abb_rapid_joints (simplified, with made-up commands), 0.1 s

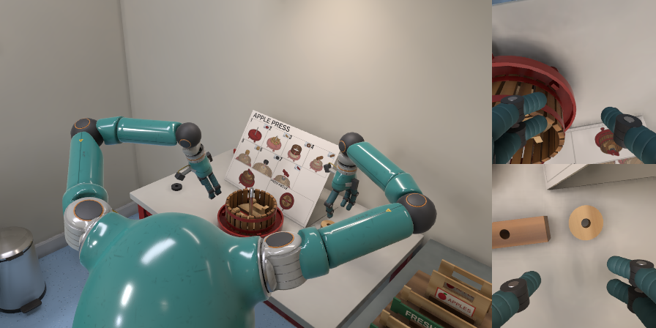R joints 106 92 -69 101 103 -91 73, 502 -363 124, 6 2 -100, 79 -62 3, 59, tips 0 -39 145, 12 38 146, -12 38 146. L joints 123 60 -70 122 90 -85 -43, 462 52 159, 35 -13 -93, 67 73 15, 48, tips 0 33 145, 12 -33 147, -12 -32 146. Torso joints 400. Base. Camera -626 -280 882, 86 17 -49, 21 -98 4
T_ROB_R: MoveAbsJ [106.1,92.0,-69.5,100.7,103.0,-91.5,72.9], v10, fine, tool0;
T_ROB_R: g_MoveTo 59.3;
T_ROB_R: Set_thumb [0.0,-38.8,145.3];
T_ROB_R: Set_index [11.5,37.6,146.3];
T_ROB_R: Set_middle [-11.5,37.6,146.3];
T_ROB_L: MoveAbsJ [122.5,60.0,-69.6,121.6,89.8,-85.1,-43.5], v10, fine, tool0;
T_ROB_L: g_MoveTo 48.5;
T_ROB_L: Set_thumb [0.0,33.3,145.1];
T_ROB_L: Set_index [11.5,-32.6,146.7];
T_ROB_L: Set_middle [-11.5,-32.0,146.3];
Set_torso [399.8];
Set_base [0.0,0.0,0.0];

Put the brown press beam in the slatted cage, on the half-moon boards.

T_ROB_R: MoveAbsJ [105.5,89.9,-68.1,99.4,106.2,-94.1,55.0], v100, fine, tool0;
T_ROB_R: g_MoveTo 59.8;
T_ROB_R: Set_thumb [0.0,-39.0,145.3];
T_ROB_R: Set_index [11.5,38.2,146.3];
T_ROB_R: Set_middle [-11.5,37.9,146.3];
T_ROB_L: MoveAbsJ [121.7,63.4,-70.3,121.3,89.6,-84.7,-26.6], v200, fine, tool0;
T_ROB_L: g_MoveTo 48.4;
T_ROB_L: Set_thumb [0.0,33.4,145.1];
T_ROB_L: Set_index [11.5,-32.9,146.5];
T_ROB_L: Set_middle [-11.5,-32.1,146.2];
Set_torso [398.6];
Set_base [0.2,0.1,0.0];
